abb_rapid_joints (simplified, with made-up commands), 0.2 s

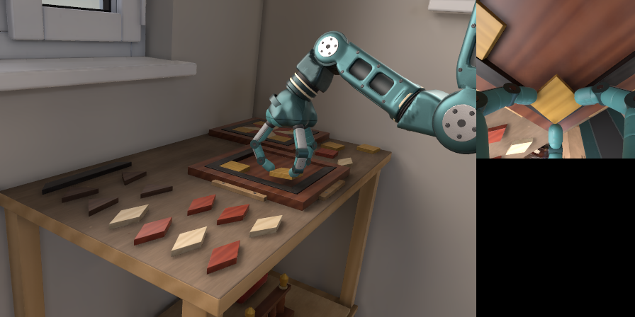R joints -15 -5 118 22 -83 156, 352 124 39, -13 4 -99, -72 -69 6, 51, tips 0 -34 141, 29 17 139, -30 17 140. Torso joints 731. Base. Camera -275 598 308, 83 -47 -30, -47 -88 8
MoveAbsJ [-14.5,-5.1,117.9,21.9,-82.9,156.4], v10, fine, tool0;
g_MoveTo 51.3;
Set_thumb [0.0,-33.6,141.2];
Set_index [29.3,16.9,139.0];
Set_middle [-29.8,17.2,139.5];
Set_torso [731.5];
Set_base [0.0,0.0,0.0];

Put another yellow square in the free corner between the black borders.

MoveAbsJ [-13.9,-5.0,117.5,23.1,-82.9,154.9], v30, fine, tool0;
g_MoveTo 36.7;
Set_thumb [0.0,-30.0,139.9];
Set_index [21.3,13.9,136.0];
Set_middle [-21.1,12.4,136.2];
